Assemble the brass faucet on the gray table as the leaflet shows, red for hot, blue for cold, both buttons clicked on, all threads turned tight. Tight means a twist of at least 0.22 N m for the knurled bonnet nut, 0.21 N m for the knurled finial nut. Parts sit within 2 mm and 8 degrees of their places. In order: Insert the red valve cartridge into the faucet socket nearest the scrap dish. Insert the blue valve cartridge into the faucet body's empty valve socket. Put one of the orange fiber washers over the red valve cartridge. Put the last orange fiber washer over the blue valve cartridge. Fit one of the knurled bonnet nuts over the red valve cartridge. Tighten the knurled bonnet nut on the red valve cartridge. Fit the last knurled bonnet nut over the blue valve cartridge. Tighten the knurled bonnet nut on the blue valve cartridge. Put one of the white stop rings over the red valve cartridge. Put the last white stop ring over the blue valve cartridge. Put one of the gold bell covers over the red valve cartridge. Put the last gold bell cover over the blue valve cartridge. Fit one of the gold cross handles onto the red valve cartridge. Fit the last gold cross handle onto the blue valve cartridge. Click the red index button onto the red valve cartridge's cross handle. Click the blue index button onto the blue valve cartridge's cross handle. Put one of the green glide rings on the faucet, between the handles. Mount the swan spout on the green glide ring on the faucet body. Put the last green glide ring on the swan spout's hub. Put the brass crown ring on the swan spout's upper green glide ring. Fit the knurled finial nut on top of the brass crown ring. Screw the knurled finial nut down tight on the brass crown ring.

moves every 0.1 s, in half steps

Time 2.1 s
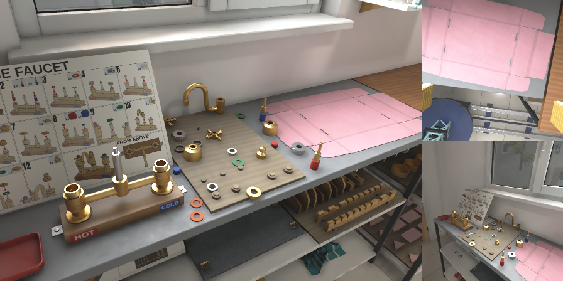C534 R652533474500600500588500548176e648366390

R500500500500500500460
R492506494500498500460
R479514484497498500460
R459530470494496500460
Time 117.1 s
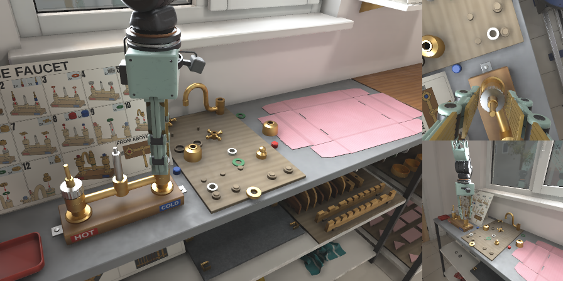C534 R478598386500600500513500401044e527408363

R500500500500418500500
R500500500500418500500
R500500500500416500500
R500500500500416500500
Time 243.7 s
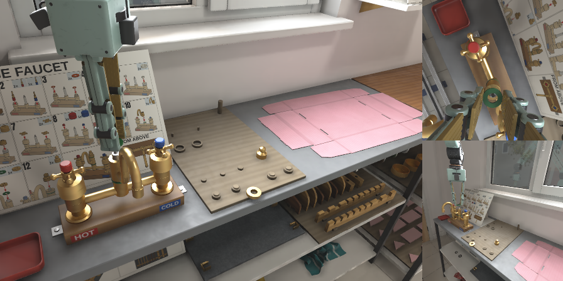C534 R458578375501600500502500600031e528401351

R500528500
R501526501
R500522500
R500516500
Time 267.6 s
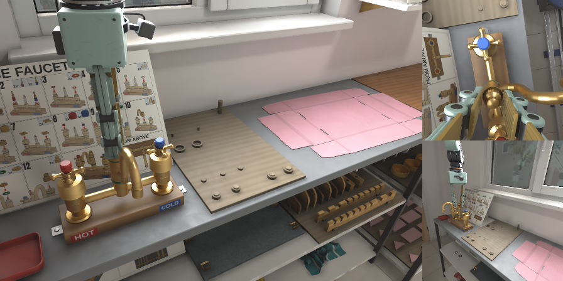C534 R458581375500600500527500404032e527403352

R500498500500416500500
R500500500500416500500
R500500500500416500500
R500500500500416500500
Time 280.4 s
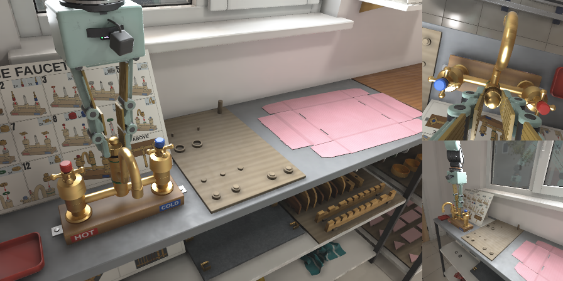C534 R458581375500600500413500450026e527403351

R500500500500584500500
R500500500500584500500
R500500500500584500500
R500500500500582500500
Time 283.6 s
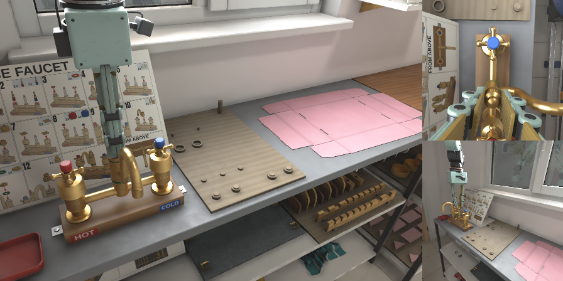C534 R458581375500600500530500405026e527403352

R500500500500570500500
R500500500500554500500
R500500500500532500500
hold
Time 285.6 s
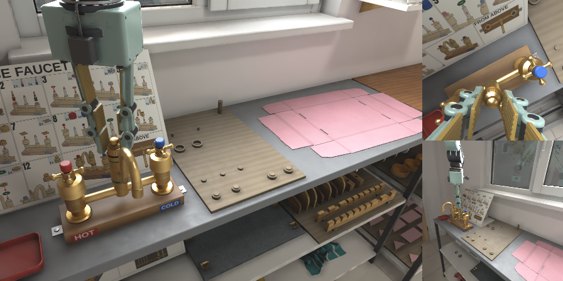C534 R458581375500600500600500495032e527403351

R500500500500416500500
R500500500500416500500
R500500500500416500500
R500500500500416500500
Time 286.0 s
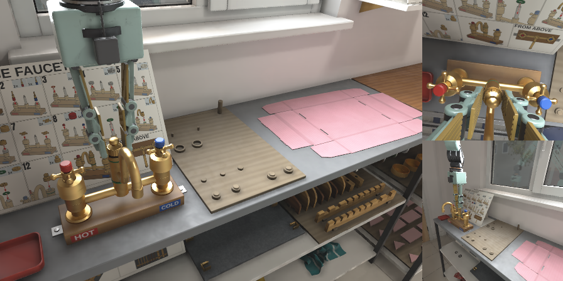C534 R458581375500600500584500554032e527403351

R500500500500416500500
R500500500500418500500
R500500500500416500500
R500500500500416500500
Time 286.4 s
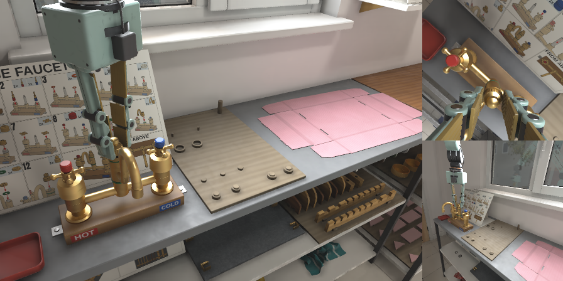C534 R458581375500600500537500593032e527403351

R500500500500416500500
R500500500500418500500
R500500500500416500500
R500500500500416500500
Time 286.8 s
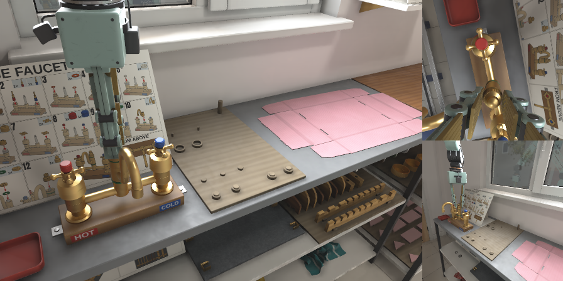C534 R458581375500600500476500597032e527403351

R500500500500418500500
R500500500500418500500
R500500500500416500500
R500500500500416500500
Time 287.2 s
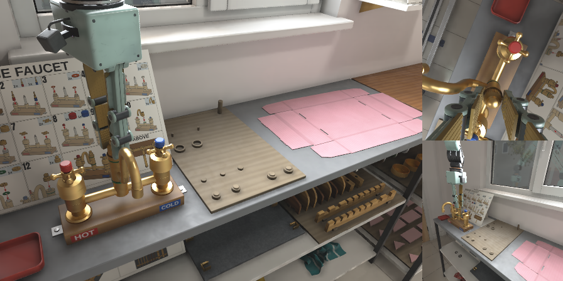C534 R458581375500600500424500565032e527403351

R500500500500416500500
R500500500500416500500
R500500500500416500500
R500500500500416500500
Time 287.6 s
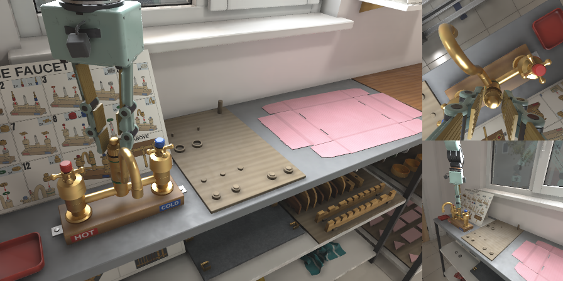C534 R458581375500600500400500509032e527403351

R500500500500416500500
R500500500500418500500
R500500500500416500500
R500500500500418500500
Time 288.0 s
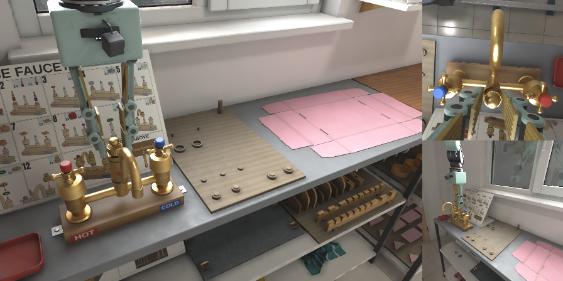C534 R458581375500600500414500450032e527403351

R500500500500432500500
R500500500500450500486
R500500500500470500500
hold
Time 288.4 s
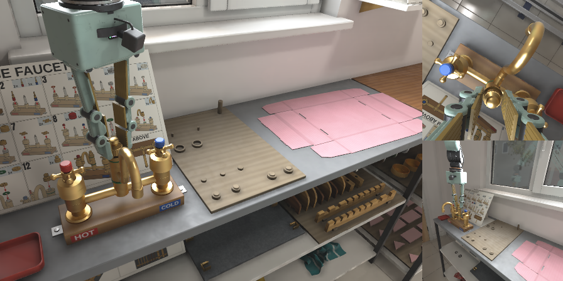C534 R458581375500600500440500420032e527403351

R500500500500516500500
R500500500500540500500
R500500500500562500500
R500500500500576500500
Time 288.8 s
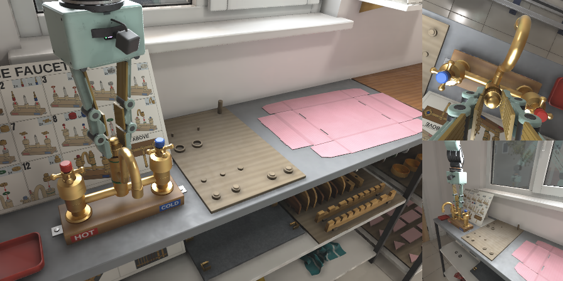C534 R458581375500600500422500437026e527403351

R500500500500584500500
R500500500500584500500
R500500500500582500500
R500500500500582500500
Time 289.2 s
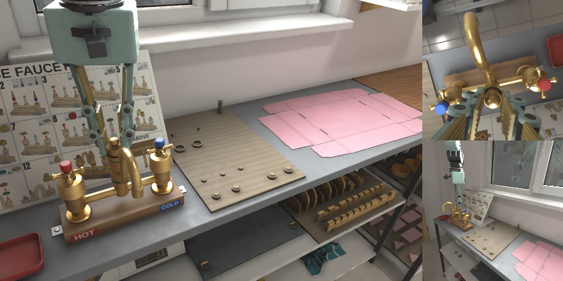C534 R458581375500600500400500494026e527403351

R500500500500584500500
R500500500500584500500
R500500500500584500500
R500500500500582500500
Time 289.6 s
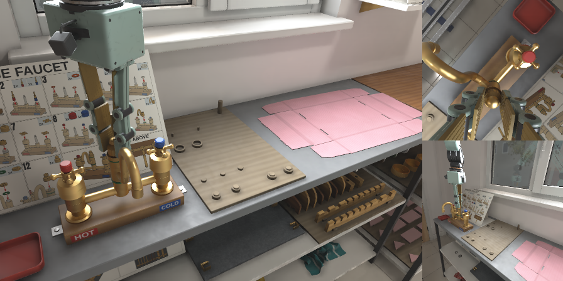C534 R458581375500600500415500553026e527403351

R500500500500582500500
R500500500500584500500
R500500500500584500500
R500500500500584500500
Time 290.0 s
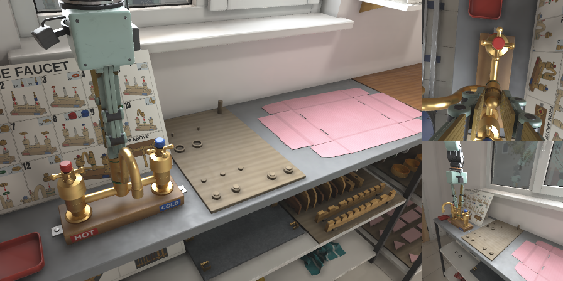C534 R458581375500600500461500592026e527404351

R500500500500582500500
R500500500500582500500
R500500500500584500500
R500500500500584500500
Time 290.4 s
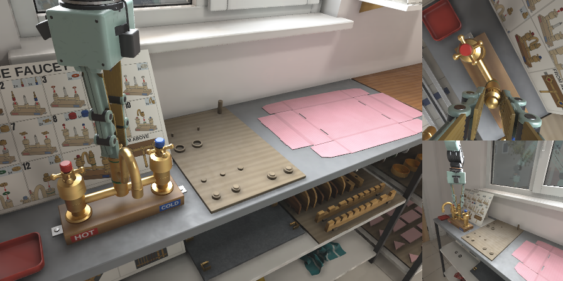C534 R458582375500600500522500598026e527404351

R500500500500584500500
R500500500500582500500
R500500500500584500500
R500500500500584500500
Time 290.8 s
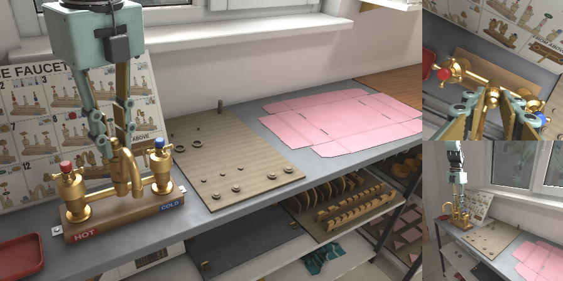C534 R458582375500600500574500567026e527404351

R500500500500584500500
R500500500500582500500
R500500500500584500500
R500500500500584500500
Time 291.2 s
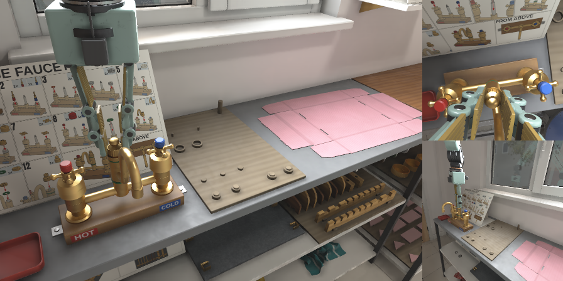C534 R458582375500600500599500512026e527404351

R500500500500584500500
R500500500500582500500
R500500500500582500500
R500500500500584500500
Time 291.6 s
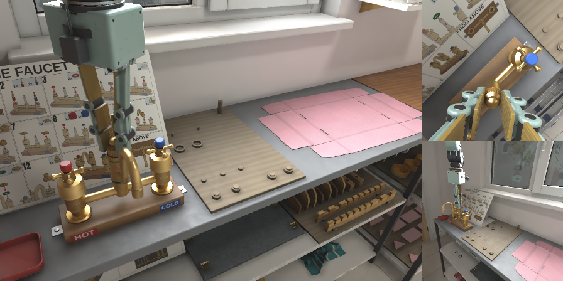C534 R458582375500600500588500452026e527404351

R500500500500584500500
R500500500500584500500
R500500500500584500500
R500500500500584500500
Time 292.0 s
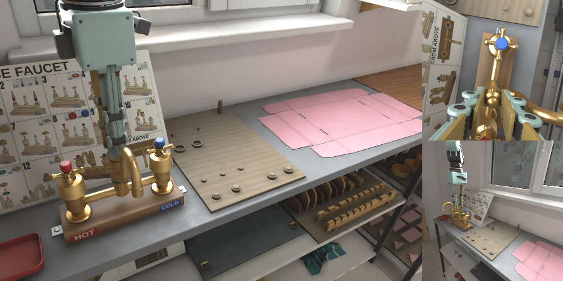C534 R458582375500600500544500410026e527404351

R500500500500580500500
R500500500500570500500
R500500500500554500500
R500500500500530500500
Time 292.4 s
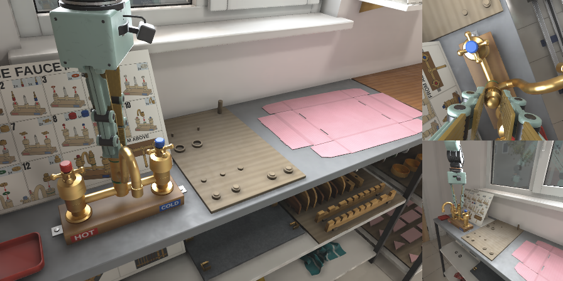C534 R458582375500600500494500400026e526404351

R500500500500512500500
hold
hold
R500500500500502500510
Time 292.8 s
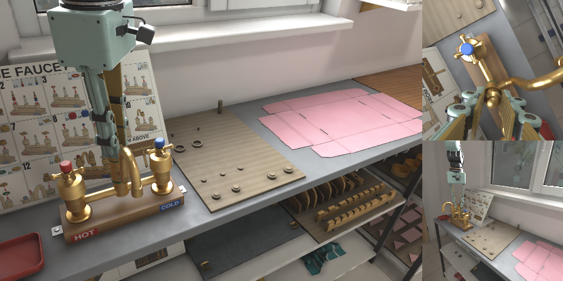C534 R458582375500600500489500401026e526404351

R500500500500504500506
R500500500500486500500
R500500500500462500500
R500500500500440500500
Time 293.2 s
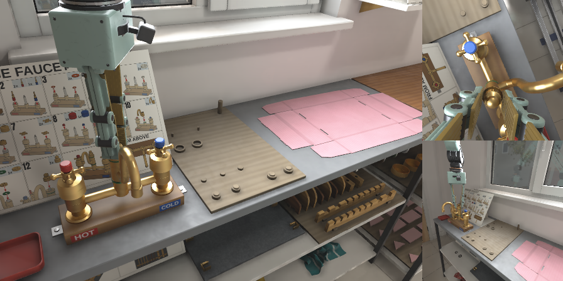C534 R458582375500600500500500400032e526404351

R500500500500424500500
R500500500500416500500
R500500500500416500500
R500500500500416500500
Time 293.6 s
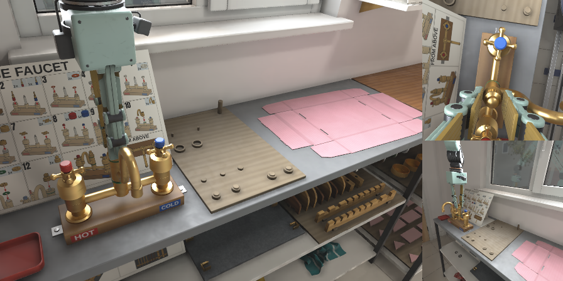C534 R458582375500600500555500417032e526404351

R500500500500416500500
R500500500500416500500
R500500500500416500500
R500500500500416500500
